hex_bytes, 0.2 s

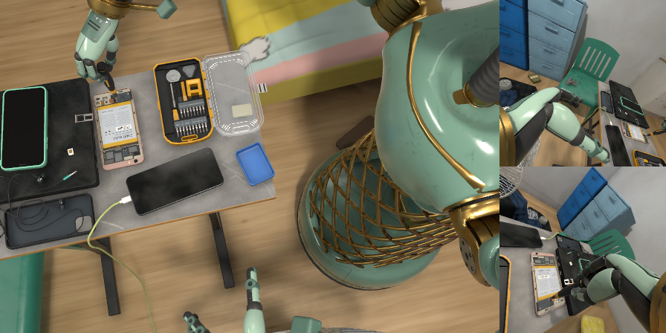R -241 735 397, -9 99 -5, -63 -9 -77, 5, tips 13 30 104, 20 49 105, 5 47 105. L -35 641 28, -38 45 81, 78 -32 54, 81, tips 13 10 103, 18 -89 104, 3 -89 105. Camera 853, 0 95 30, 100 0 0

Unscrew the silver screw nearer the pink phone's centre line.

80580680680C7D3A66FFF800800800800800800800800800800800800800800800000800800800800800800800800800
